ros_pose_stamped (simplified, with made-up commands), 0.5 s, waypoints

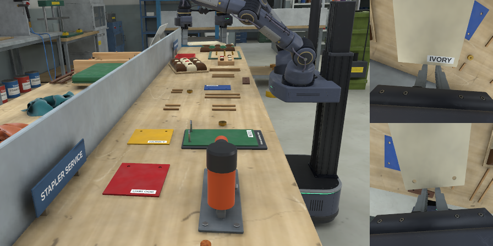R 446 182 202, -2 -1 -100, 35 -94 0, 15. L 631 250 204, 2 1 -100, -35 94 0, 16. Base. Camera 454 1910 388, 10 -94 -34, -99 -10 -2
right_pose: {position: {x: 0.4463, y: 0.1820, z: 0.2025}, orientation: {x: 0.984, y: 0.176, z: -0.012, w: 0.004}}
right_gripper: {position: 0.0154}
left_pose: {position: {x: 0.6314, y: 0.2497, z: 0.2045}, orientation: {x: -0.178, y: 0.984, z: 0.004, w: 0.010}}
left_gripper: {position: 0.0163}
base: {forward: 0.0000, left: 0.0000, turn_left: 0.000}

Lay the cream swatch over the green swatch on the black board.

right_pose: {position: {x: 0.4527, y: 0.1835, z: 0.2031}, orientation: {x: 0.984, y: 0.176, z: -0.003, w: 0.004}}
left_pose: {position: {x: 0.6267, y: 0.2462, z: 0.2041}, orientation: {x: -0.178, y: 0.984, z: 0.001, w: -0.003}}
left_gripper: {position: 0.0162}
base: {forward: 0.0000, left: 0.0735, turn_left: 0.000}
